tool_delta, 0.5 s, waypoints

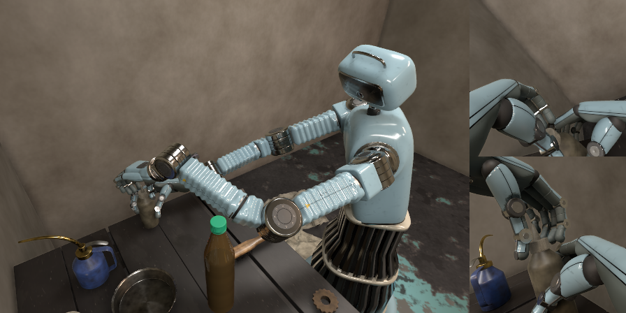R -266 667 671, -18 49 -85, -97 -25 7, 49, tips 16 59 128, 25 123 128, 7 124 127, -11 121 122, -27 121 106. L -272 592 683, 0 100 0, 84 0 -54, 50, tips 16 -56 128, 25 -122 127, 6 -123 127, -11 -122 122, -28 -126 106. Camera 730, 0 56 83, 100 -1 0

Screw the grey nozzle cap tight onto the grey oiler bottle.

R500500500500501500505t500496500i500503500m500504500r500504500l500504500 L500500483500500500520t500511500i500490500m500491500r500490500l500491500
